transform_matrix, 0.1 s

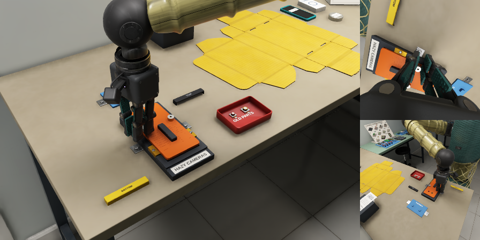R 733 131 50, -1 0 -100, 95 30 -1, 14. Base. Camera 205 328 536, 67 -37 -64, -48 -88 1
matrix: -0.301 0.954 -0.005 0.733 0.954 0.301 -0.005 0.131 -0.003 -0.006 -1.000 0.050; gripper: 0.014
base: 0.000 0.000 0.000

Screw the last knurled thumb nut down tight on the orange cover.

matrix: 0.131 0.991 0.002 0.741 0.991 -0.131 -0.002 0.132 -0.002 0.002 -1.000 0.049; gripper: 0.008
